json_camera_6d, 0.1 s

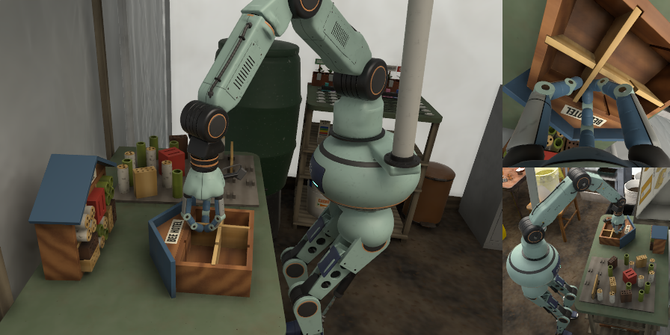R -108 132 905, -5 90 44, -2 44 -90, 9, tips 0 -15 146, 8 8 145, -8 7 145. Base. Camera 581, 7 -90 -43
{"arm": {"position": [-0.108, 0.132, 0.905], "rotation": [0.998, 0.058, 0.003, -0.023, 0.439, -0.898], "gripper": 0.009, "thumb": [0.000, -0.015, 0.146], "index": [0.008, 0.008, 0.145], "middle": [-0.008, 0.007, 0.145]}, "base": [0.000, 0.000, 0.000]}

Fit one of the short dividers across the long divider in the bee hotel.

{"arm": {"position": [-0.105, 0.109, 0.895], "rotation": [0.998, 0.058, 0.003, -0.023, 0.440, -0.898], "gripper": 0.010, "thumb": [0.000, -0.016, 0.146], "index": [0.010, 0.008, 0.145], "middle": [-0.010, 0.007, 0.145]}, "base": [0.000, 0.000, 0.000]}
